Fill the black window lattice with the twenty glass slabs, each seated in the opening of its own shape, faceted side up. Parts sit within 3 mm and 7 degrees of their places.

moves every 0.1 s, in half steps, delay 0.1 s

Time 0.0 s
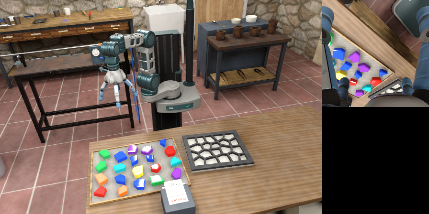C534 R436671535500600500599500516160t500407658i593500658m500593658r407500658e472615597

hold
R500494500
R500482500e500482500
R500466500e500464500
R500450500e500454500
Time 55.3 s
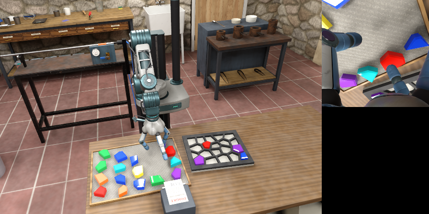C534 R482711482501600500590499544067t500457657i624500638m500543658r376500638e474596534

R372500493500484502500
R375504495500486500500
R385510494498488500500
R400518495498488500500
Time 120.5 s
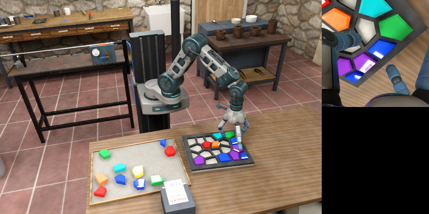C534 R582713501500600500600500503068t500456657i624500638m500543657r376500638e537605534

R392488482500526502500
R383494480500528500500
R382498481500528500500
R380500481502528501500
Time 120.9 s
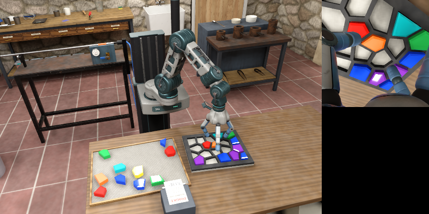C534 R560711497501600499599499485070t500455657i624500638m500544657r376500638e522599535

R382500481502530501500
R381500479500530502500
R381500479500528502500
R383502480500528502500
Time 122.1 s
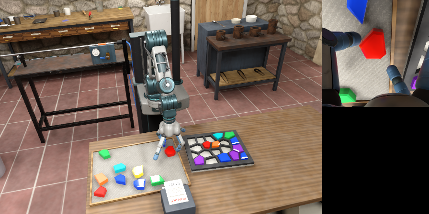C534 R504719487501600500581500441070t500455657i624500638m500544657r376500638e492597531

R500504500500502502500
hold
hold
hold
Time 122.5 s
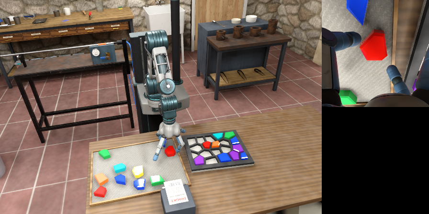C534 R504720487500600500581500441070t500455657i624500638m500544657r376500638e492597529

R500516500t500504500m500496500
R500528500
R500530500t500504500m500496500
R500522500t500504500m500496500
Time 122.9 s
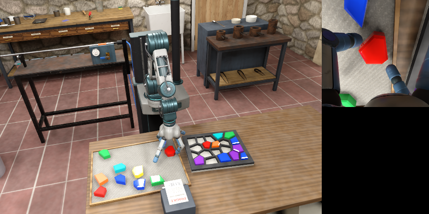C534 R504723487500600501581501441064t500459657i624500638m500541657r376500638e493598527

R500512500t500504500m500496500
Rt500504500m500496500
R500500500t500504500m500496500
Rt500504500m500496500
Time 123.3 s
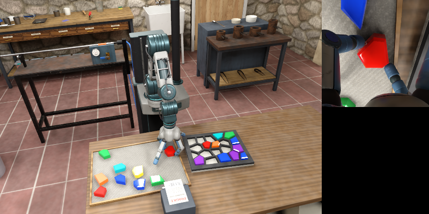C534 R504726487500600500581500441055t500463657i624500638m500537657r376500638e494599524

Rt500504500m500496500
Rt500499500m500500501
Rt500507497i499500501m500488496r501500501
Rt500515494i496500504m500476490r504500504
Rt500521491i493500506m500469485r507500506
Ri493500506r507500506
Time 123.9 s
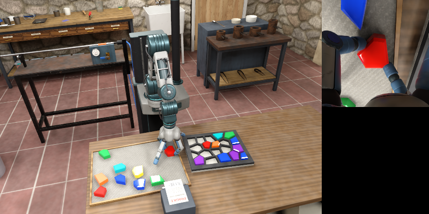C534 R504726487500600500581500441048t500467656i622500640m500533657r378500640e494599524

Ri493500506m500470485r507500506
R500492500i493500505r507500505
R500482500i493500505r507500505
R504470501500492500500
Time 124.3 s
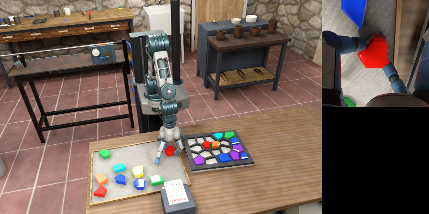C534 R504725487500600500581500441047t500467656i613500647m500533657r387500647e494599524

R513458501500482500500i494500504r507500504
R523456502500468500500
R534464506500454500500i495500503r506500503
R539474507500444500500r506500503
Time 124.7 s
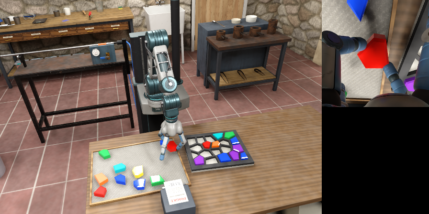C534 R506718488500600500587500451047t500467656i608500651m500533657r393500651e492596531

R543480506500440500500r506500503
R543486508500438500500i497500501r506500503
R543490508500438500500
R543494508500438500500i497500501
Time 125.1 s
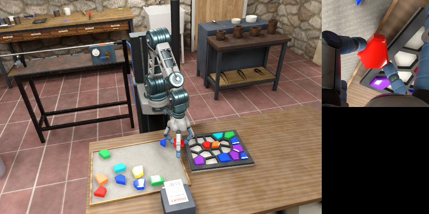C534 R515713489500600500600500492047t500467656i604500653m500533657r400500654e494596534

R545498505500440500500i495500502m500469485
R545500507502440500500
R543502508501440498500
R541504508500440498500
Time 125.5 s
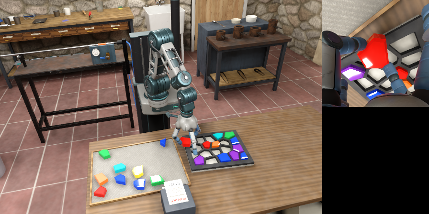C534 R524713491499600500593500537047t500467656i599500655m500533657r402500655e497596534

R541506506498440500500
R541508506500444500500
R536510505500450500500
R530514505500460498500
